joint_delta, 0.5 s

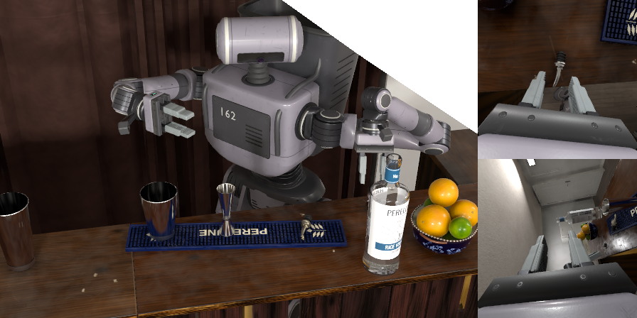R joints 103 7 -73 56 -24 44 32, 517 138 269, -2 100 1, 0 1 -100, 38. L joints 96 121 -44 136 -70 115 52, 176 469 70, 28 20 -94, 59 -81 0, 42. Torso joints 368. Camera 1550 1139 1061, -66 -54 -53, -63 78 -1

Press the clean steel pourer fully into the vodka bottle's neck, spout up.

R497502500504500498498500 L456575425547453379473483 T502
